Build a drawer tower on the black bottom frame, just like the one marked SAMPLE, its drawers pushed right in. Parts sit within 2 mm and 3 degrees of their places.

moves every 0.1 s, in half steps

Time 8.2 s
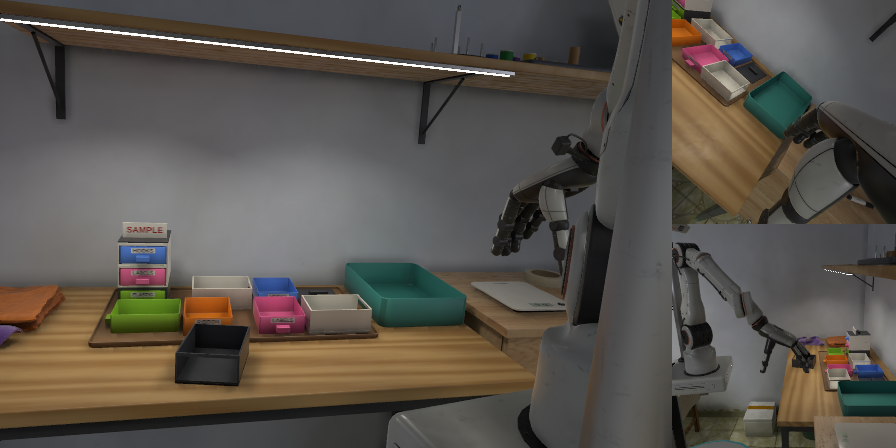C510 R593550481500600500460499592136t521485675i530648677m506649678r482650673l460647646e572440370

hold
hold
Ri501500500m501500500r500485502l500497502
Ri503500500m502500500r501441491l502469509
Rm503500500r502416458l509424494
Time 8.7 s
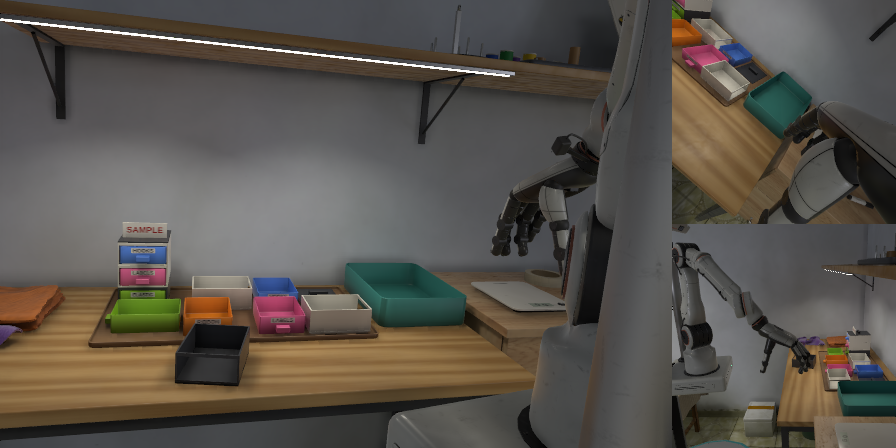C510 R593550481500600500460499592136t521485675i532648677m507649678r483608670l461627654e572440370

Ri503501500r503429424l511414454
Rr501468434l507445436
Rr501494465l501486451
Rr501500492l500502478
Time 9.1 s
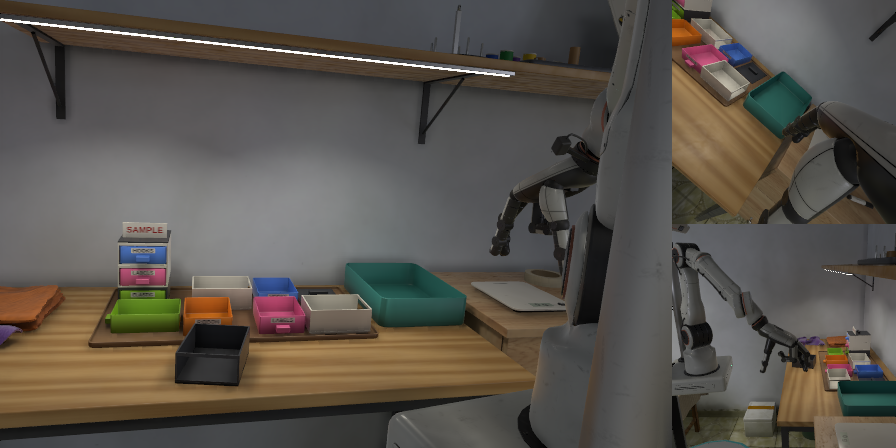C510 R593550481500600501461499592136t521484675i534648677m509649678r485557596l469555591e572440370

Ri500499500r501500497l501501492
R484498502t500506502i500494501m500494500l501500495
R460494504t500511502i500489501m500488500
R434494509t500511501i500493499m500488500
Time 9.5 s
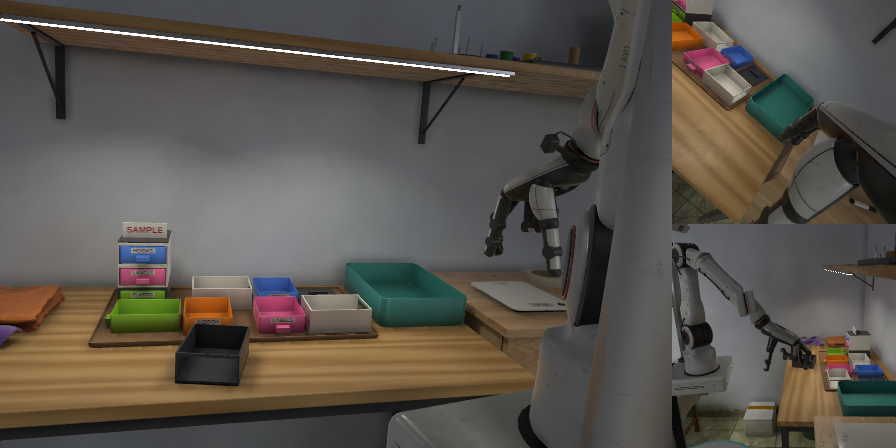C510 R589550482499600500461500592130t522490677i534639680m509643678r486557594l470555585e572440369

R416496511502502499500t500511500m500488500
R404502512t500509499i500494498m500488500
R398506512500502500500t500511500i500489500m500488500
R396506514500502500500t500512500i500488500m500488500
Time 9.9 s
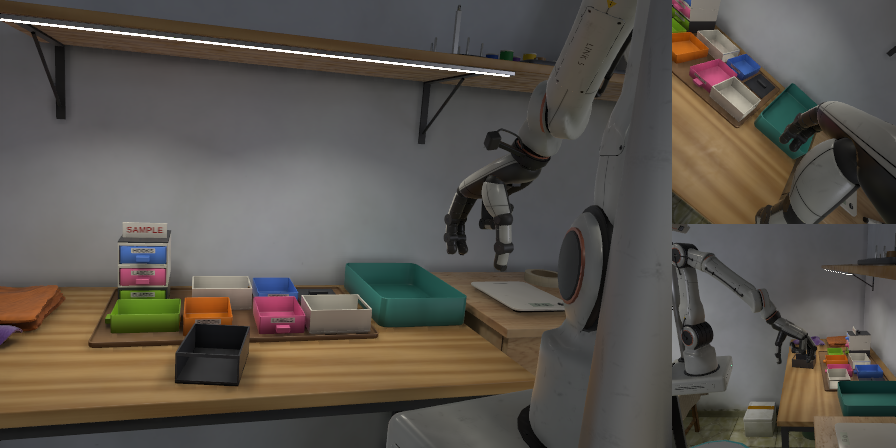C510 R569550485501600500462501593103t522504677i533629678m509627678r486557594l470555585e571440366

R394506513502502501500t500512500i500487500m500488500
R396508513503502503500t500510500i500488500m500488500
R396508513503502503500t500510500i500488500m500488500
R398506514502502501500t500510500i500488500m500488500
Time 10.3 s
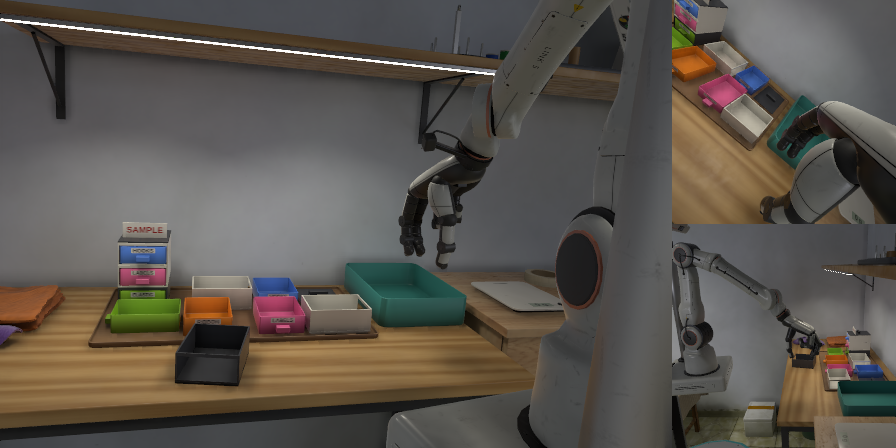C510 R544553488501600500464501593070t522519677i533611678m509610678r486557594l470555585e571440369

R394506513502502501500t500510500i500488500m500488500
R394508513501502504500t500509500i500488500m500488500
R394508513501502504500t500510500i500488500m500488500
R394508513t500510500i500488500m500488500
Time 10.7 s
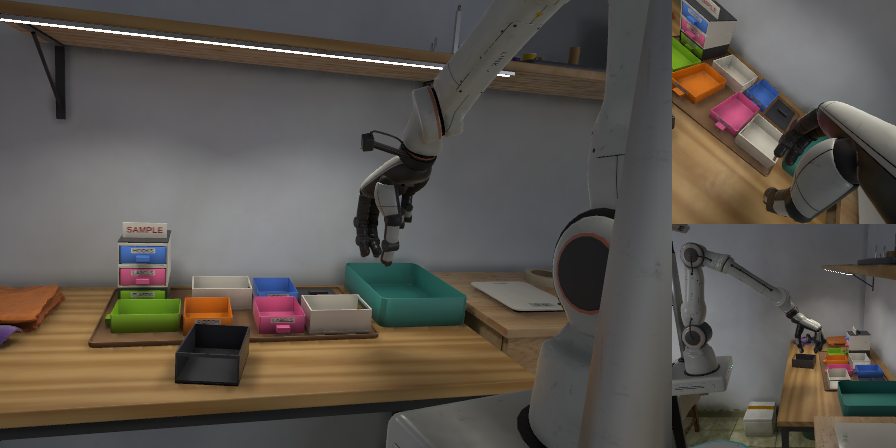C510 R524554491501600499466501594047t522529677i534598678m509597678r486557594l470555585e568441377

R396508513502502501500t500510500i500488500m500489500
R397510510t500511500i500495500m500495500
R397512508501502504500t500511500i500495500m500496500
R400514505501502504500t500503499i500497499m500497499
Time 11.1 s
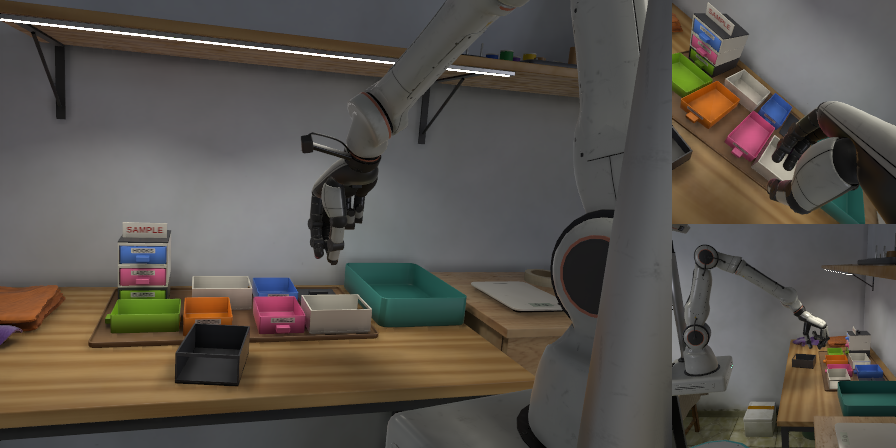C510 R498557494501600500468501595021t522544677i534587678m509586678r486557594l470555585e561443386

R401516501501504502500t501510497i499491498m500492497r500501497l501500497
R401518499t500503500i500499500m501500500r500500501l501500500
R402520496501502502500t500508498i500498499m500498499r500500499l501500499
R401522495501502502500t499496501i501504501m500504501r500500502l500500502
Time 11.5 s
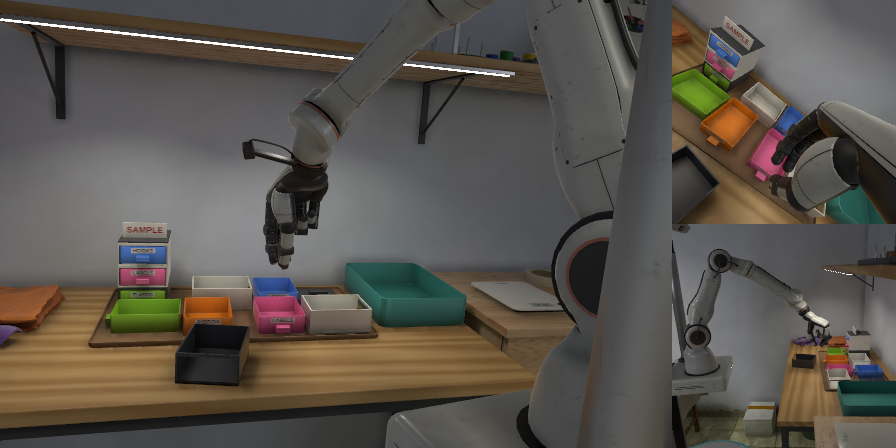C510 R476561494501600499470501595011t522550675i533583677m509583677r486557593l470555584e550447394

R401524495502502501500t499500500i500501500m500501500l500500501
R401524495502502501500t500506498i499497499m500497499r500501498l500500498
R401522495501504502500t500500501i500501501m500501501r500500501l501500500
R403520494t500501500i500499500m500499500r500500499
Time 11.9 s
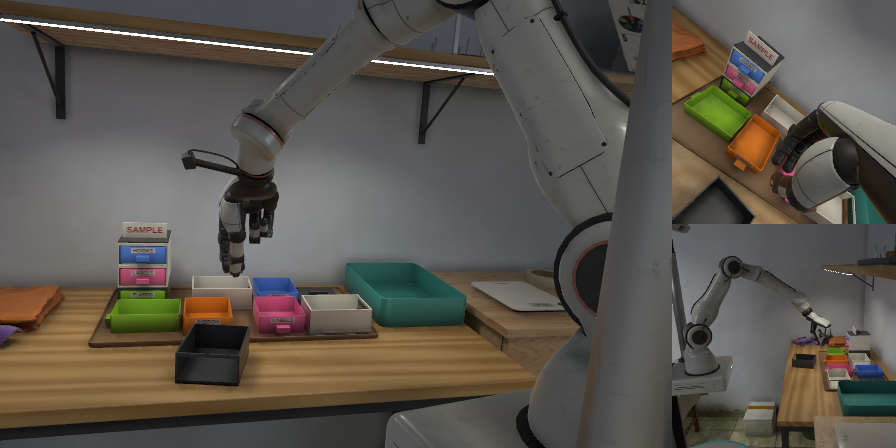C510 R454567494501600499473501596011t521551675i533583678m509583677r486557593l470555584e536455401

R403520494502502501500t501505499i500498499m500498499r500500497l500501498
R403520494503504503500t500498501i500501500m500502501r500500501l500500501
R401522495l500500501
R406524497501502502500
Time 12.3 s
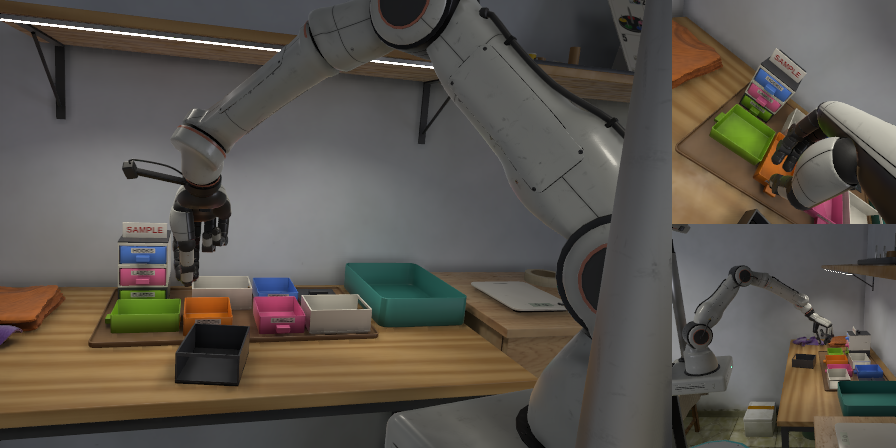C510 R432572493501600499475501597014t521549676i533584678m509585678r486557594l470556584e522465405

R407528499m500501500
R408534503502502501500
R411538509
R422540510
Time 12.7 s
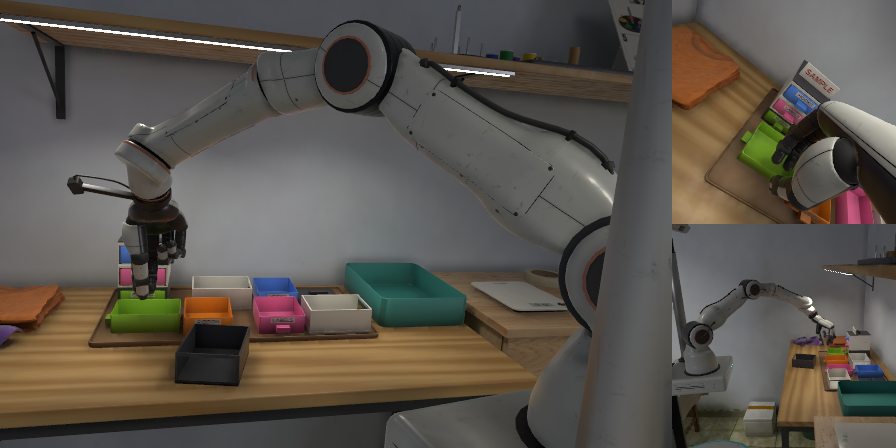C510 R411580494501600499476501597015t521548677i533585678m509585678r486557594l470556585e508483409

R437540510
R454534508
R475526507
R491512504
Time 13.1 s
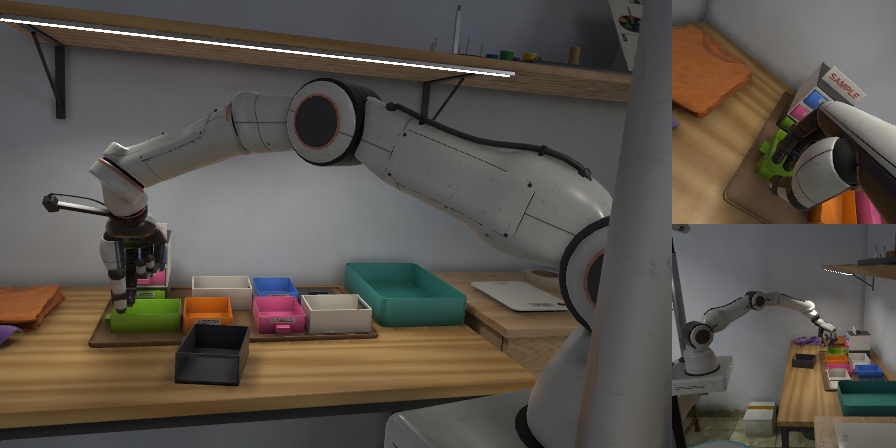C510 R402587495501600499476501597015t521548677i533585678m509585678r486557594l470556585e500499411

hold
hold
R504498499
hold
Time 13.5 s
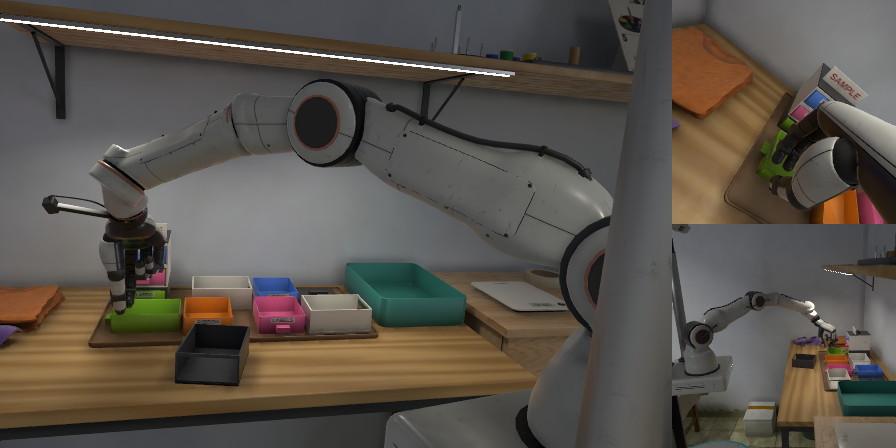C510 R402588495500600500476500597015t521548677i533585678m509585678r486557594l470556585e500499411

R504500501
R507506502
R509516504
R509522504
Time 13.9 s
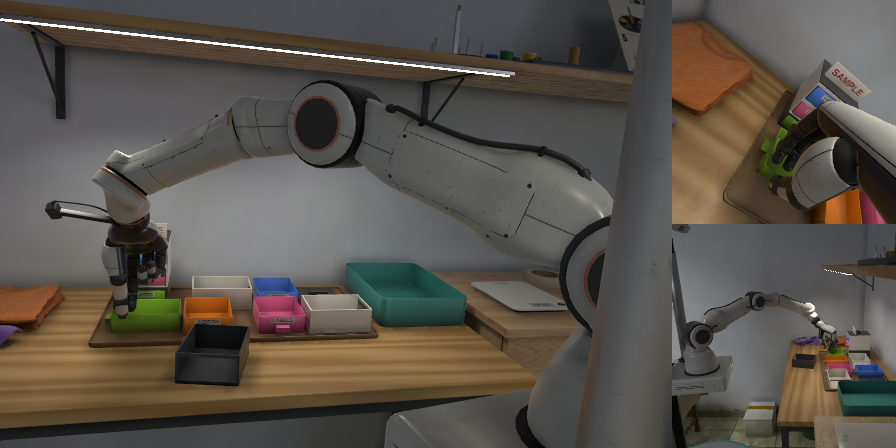C510 R403590496500600500476500597015t521548677i533585678m509585678r486557594l470556585e500500412

R507524502
R506522500
R504516499501500502500
hold
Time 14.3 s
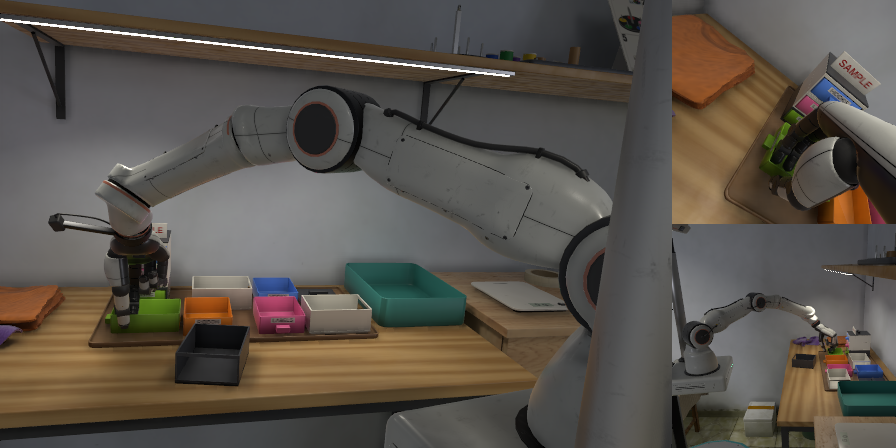C510 R403595496500600500476500597015t521548677i533585678m509585678r486557594l470556585e500501412

hold
hold
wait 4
R503494497
hold
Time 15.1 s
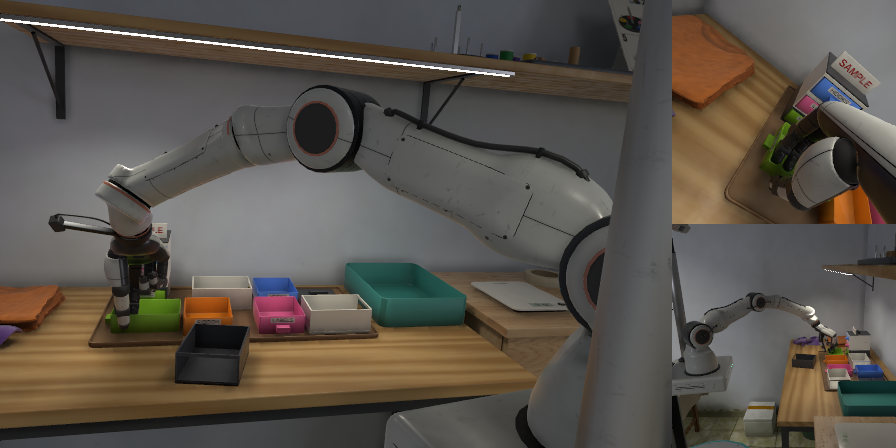C510 R403595496500600500476500597015t521548677i533585678m509585678r486557594l470556585e500501412

R504496499
hold
Rt500501500
Rt500505500i500496500m500495500
hold
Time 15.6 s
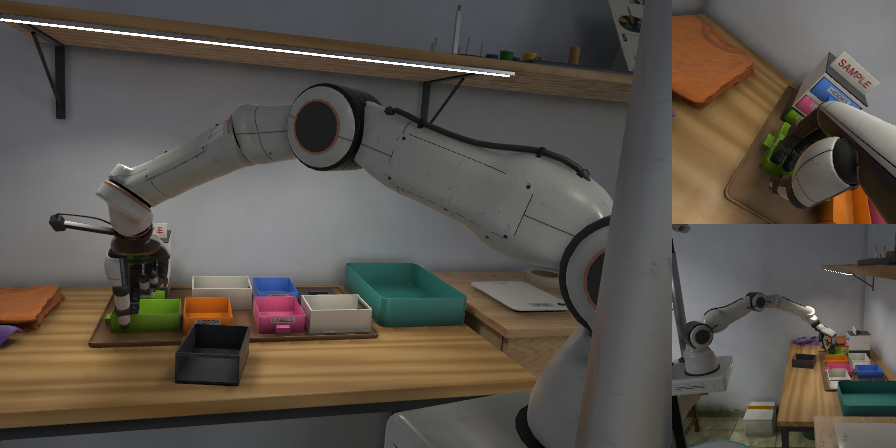C510 R404595496500600500476500597011t521551677i533583678m509583678r486557594l470556585e500500412

Rt500505500i500496500m500495500
Rt500504500i500496500m500495500
Rt500504500i500496500m500495500
Rt500504500i500495500m500495500
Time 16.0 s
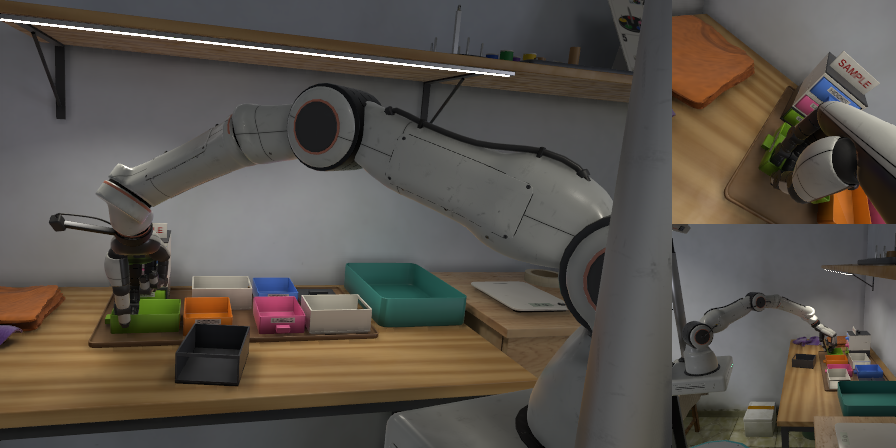C510 R404595496500600500476500597001t521555677i533578678m509577678r486557594l470556585e500500412

Rt499500500i500495500m500499500
Rt500506498i500498499m500497498r500500499
Rt502518494i498494497m499492496r500500496l500500497
Rt503529489i497490495m499488494l501500496
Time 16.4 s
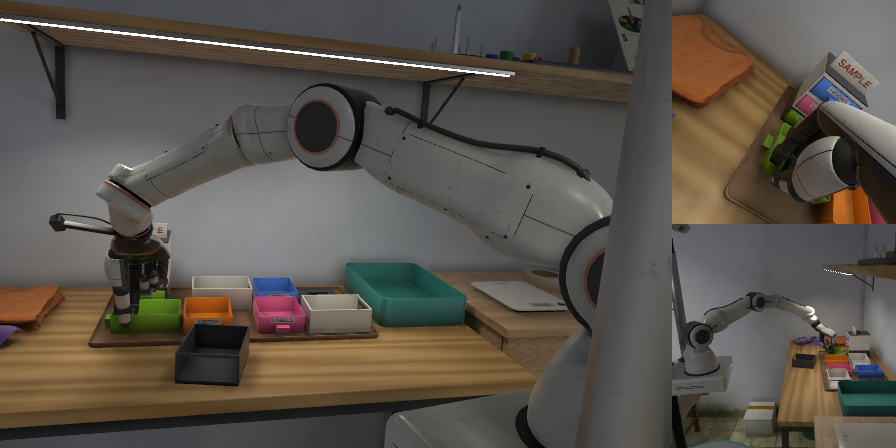C510 R404595496500600500476500597000t521557677i533576678m509576678r486557592l470556583e500500412

R501488498t503530488i497487495m499486493r500500496l501501496
R499476498r500500496l501501496
R497458497i497486494r500500496
R495446497m498485493r500501496l501501497
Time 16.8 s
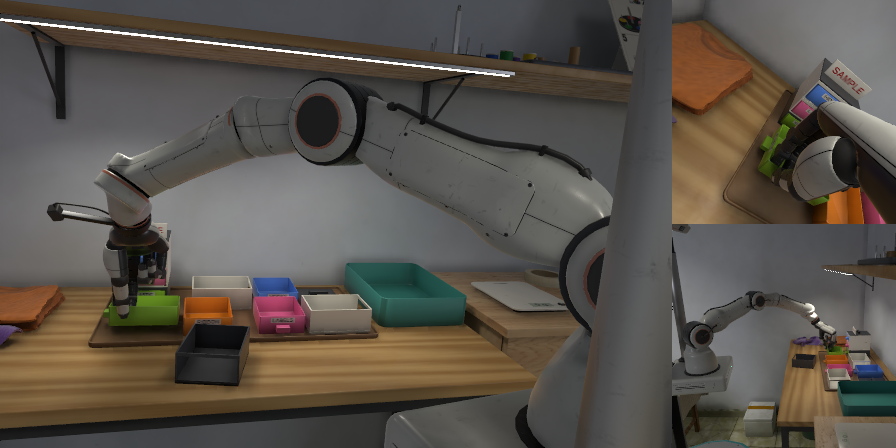C510 R403589496499600500476500597000t522558676i533576678m510576678r486557587l470557578e500499412

R495442495r500501496l500501497
R495446495
R497462497r499501496l500501497
R500480500
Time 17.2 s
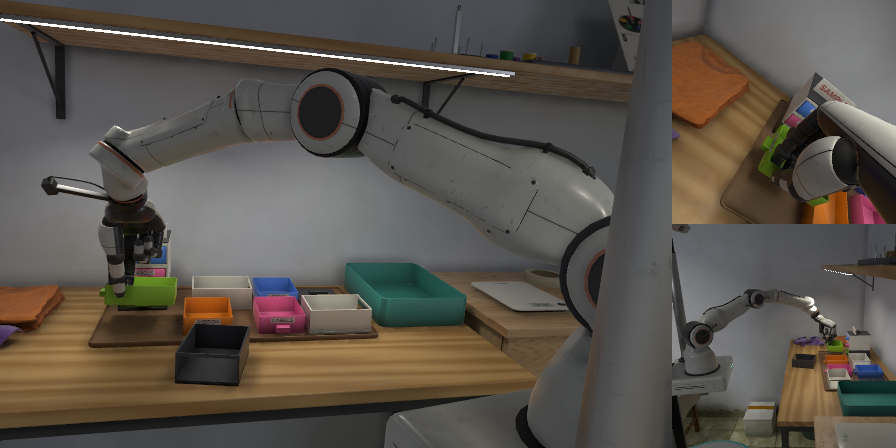C510 R401580495499600500476500597000t521558676i533576678m509576678r486558582l470558575e501496411

R504496499r499501497l500501497
hold
Rr500502498
R505482497500494500500
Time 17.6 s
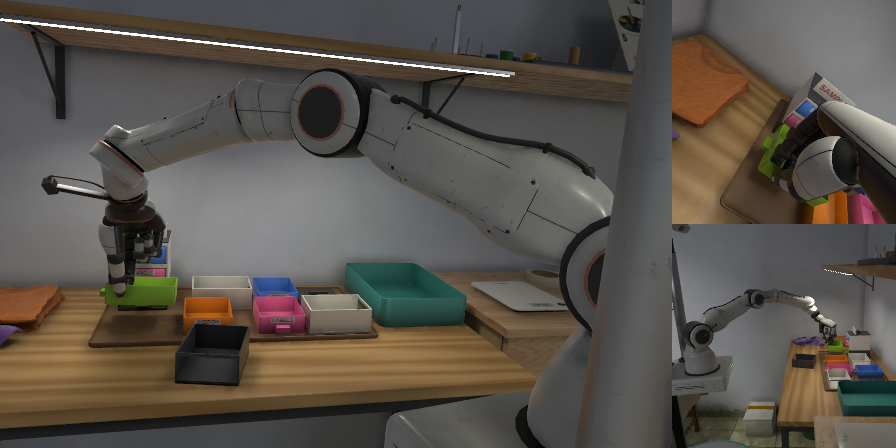C510 R401580495500600500476500597000t521558676i533576678m509576678r486559580l469559573e501496411

R507460496502486501500
R511434495503478503500
R516420492501470504500
R525420483501468504500
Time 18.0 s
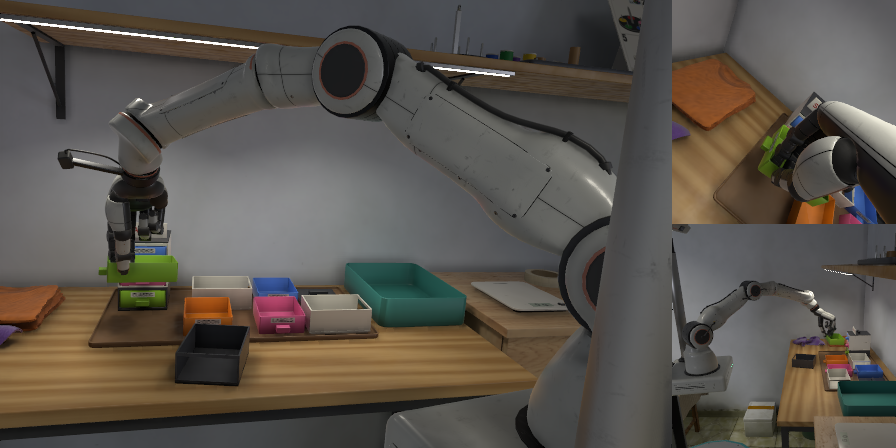C510 R404566494498600501458498591000t521558676i533576678m509576678r486560580l469559572e507485409

R536426472499468504500
R550440460499470504500
R564452450499472504500
R571464440499472502500
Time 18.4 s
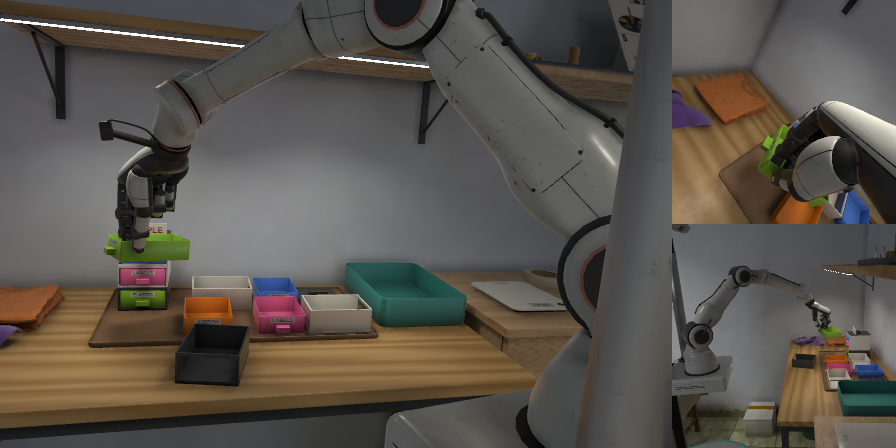C510 R412555486495600502441496580000t521558676i533576678m509576678r486560580l469559572e520466403

R578468434499472502500
R580470434497474503500
R580470434496474501500
R576474435496474501500
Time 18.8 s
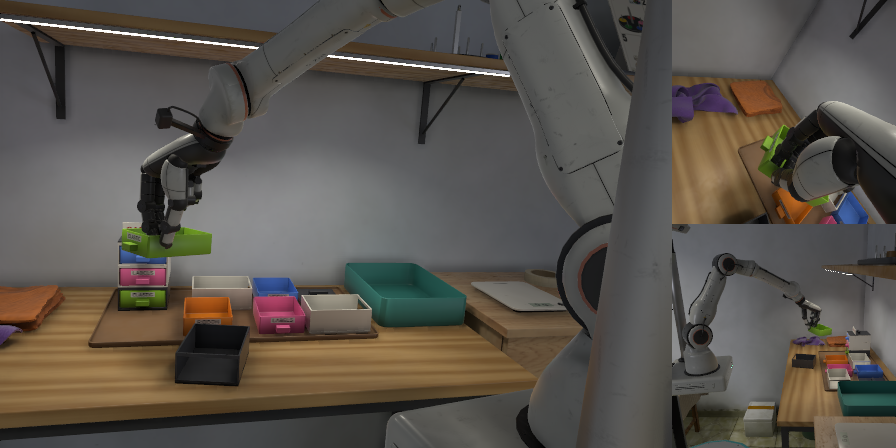C510 R431548470492600501424493565000t521558676i533576678m509576678r486560580l469559572e538451394

R572480434496474501500
R568490429496472501500
R560504427494472502500
R548522421494472500500
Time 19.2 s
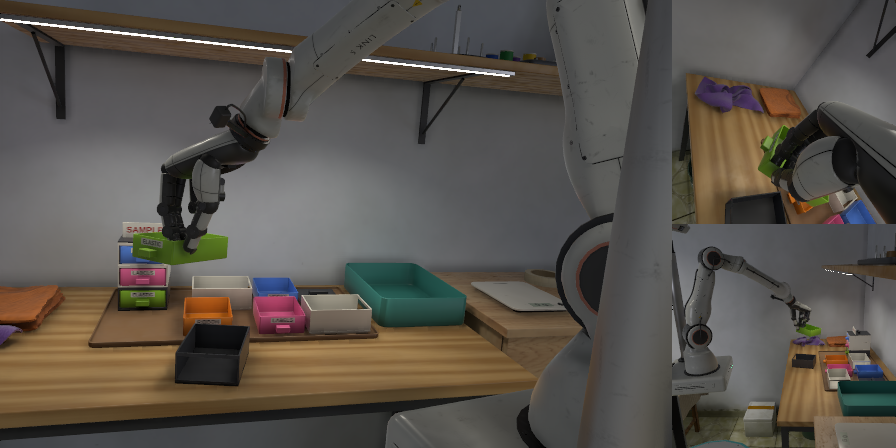C510 R444548454490599498413492548000t521558676i533576678m509576678r486560580l469559572e551444384

R540536415496472499500
R536542414496472501500
R533546413494472502500
R533546413494472502500
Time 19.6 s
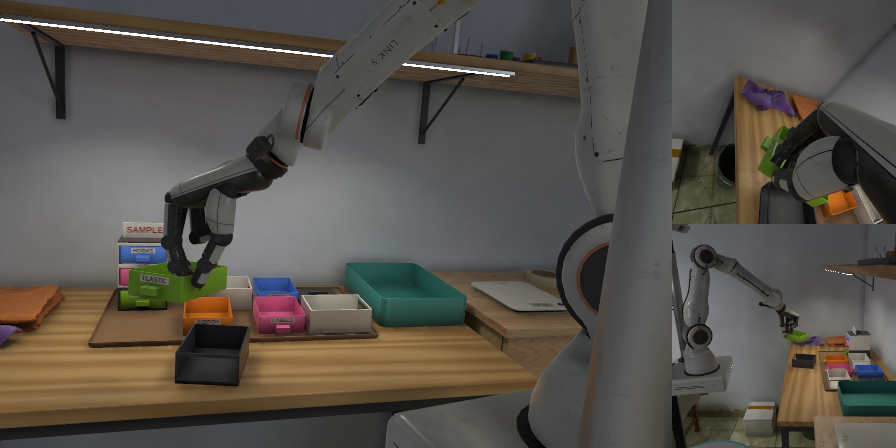C510 R451557436490599495405491529000t521558676i533576678m509576678r486560580l469559572e557442379

R533546413494472502500
R533550421494474502500
R532558434494478502500
R533570450494482502500
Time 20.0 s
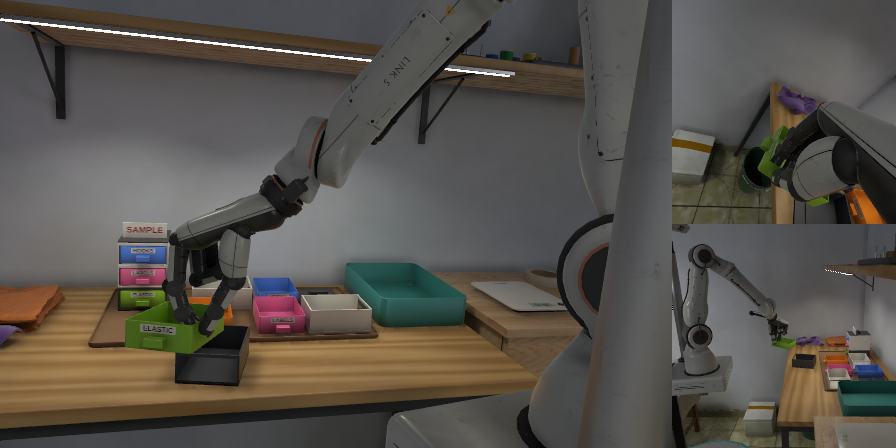C510 R457567421490599492401491513000t521558676i533576678m509576678r486560580l469559572e558442378

R532578473496490501500
R532586490498494501500
R527580501498498501500
R520564507
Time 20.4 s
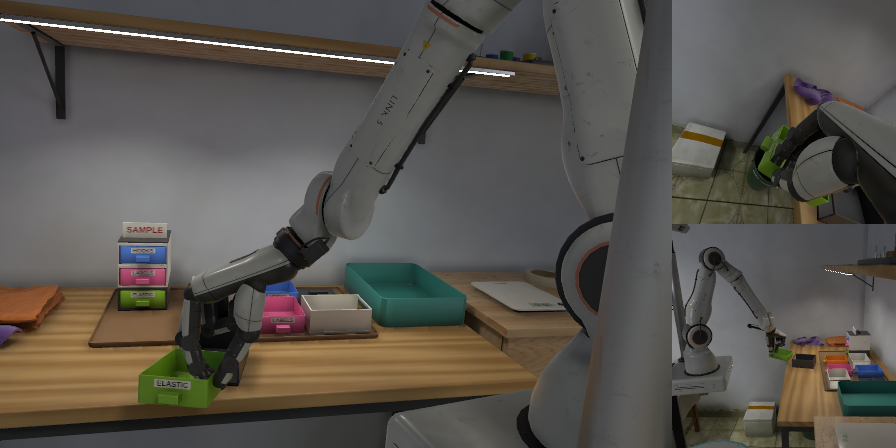C510 R463587419489599490401490508000t521558676i533576678m509576678r486560580l469559572e550445385

R515544509
R508522506500500500500
R504506501
hold
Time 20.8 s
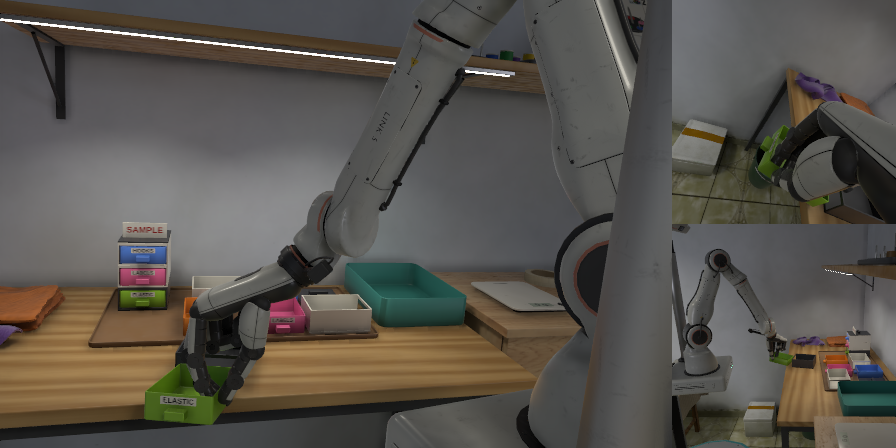C510 R464591420489599490401490508000t521558676i533576678m509576678r486560580l469559572e546447390

R502498499
Ri497487495m499485492r499499501
Rr499498503
hold
Rt503528488r500498503l500501500
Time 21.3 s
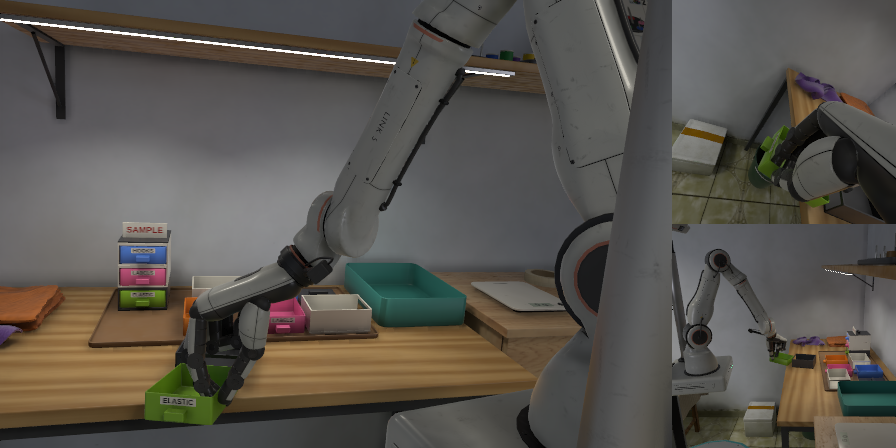C510 R464591420489599490401490508000t521558676i533577678m509576678r485558582l469559573e546447390

Rr500498503
Rr500497502
Rr500497502
hold
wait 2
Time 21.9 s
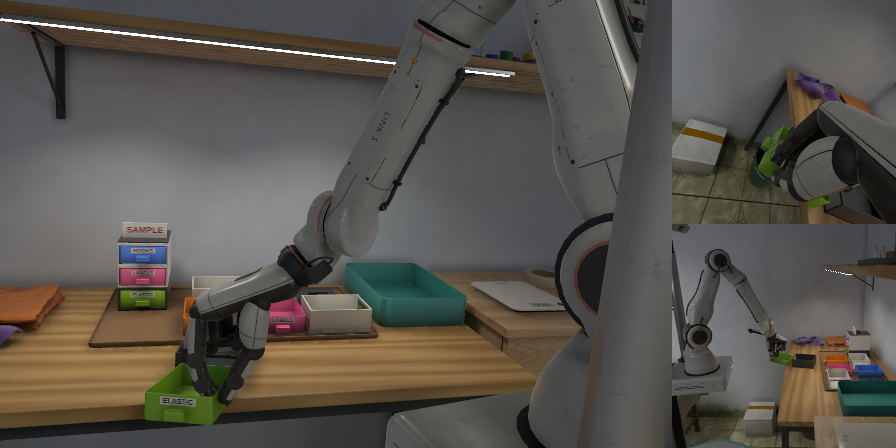C510 R464591420489599490401490508000t521558676i533577678m509576678r486554585l468560573e546447390

hold
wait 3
R501500504502496506500
R500502508501494510500
R501502510
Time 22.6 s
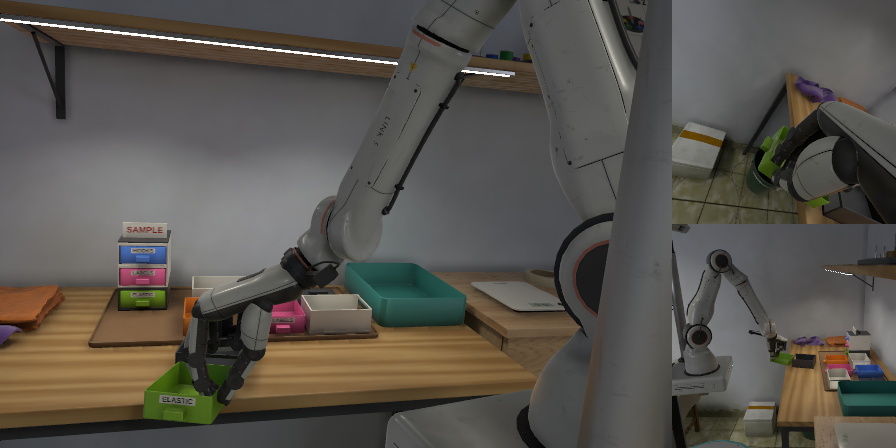C510 R463592421486599490401487506000t521558676i533577678m509576678r486554585l468560573e546447392

R501500510
R500496508
R500494508
R499494511
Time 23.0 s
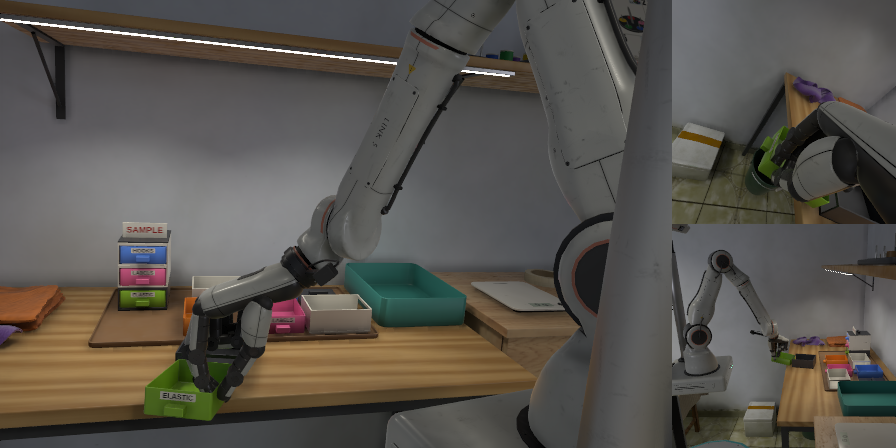C510 R463592423486598490401486506000t521558676i533577678m509576678r486554585l468560573e545448393

R499494511
R498498509506500500500
R500504506510500499500
R504506507508498500500
